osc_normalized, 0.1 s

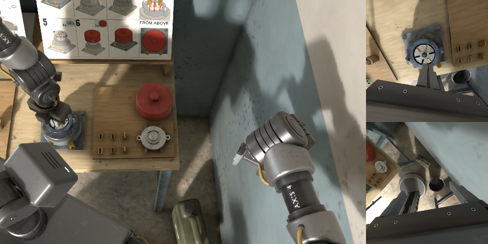R 400 -374 341, 0 0 -100, 0 -100 0, 110. L 346 212 112, 0 0 -100, 4 -100 0, 3. Camera 17 -257 1210, 43 11 -90, 44 -89 10

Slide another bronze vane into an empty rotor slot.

[0.000, 0.000, 0.000, 0.000, 0.000, 0.000, -1.00, 0.000, 0.001, -0.002, 0.002, -0.005, -0.005, 1.00]
